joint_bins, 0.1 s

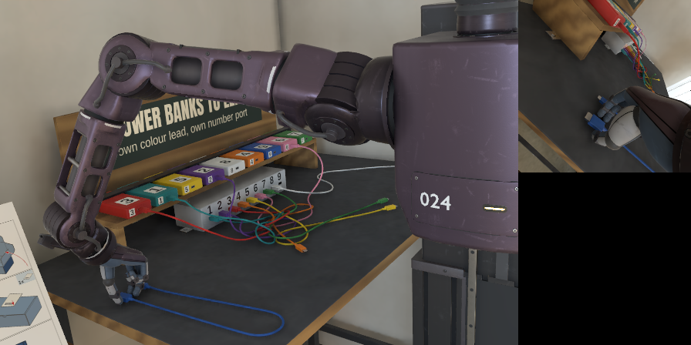R joints -39 109 -33 84 -66 58 -21, 142 -582 852, 0 0 -100, -100 -8 0, 22, tips 12 22 104, 20 56 105, 6 56 105, -8 34 55, -18 33 50. Torso joints 691. Base. Camera 695 168 1322, -76 -59 -29, -59 80 -9

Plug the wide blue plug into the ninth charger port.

128 128 129 128 128 128 128 55 128 131 128 128 125 128 128 124 128 128 128 128 128 128 128 128 128 128 128
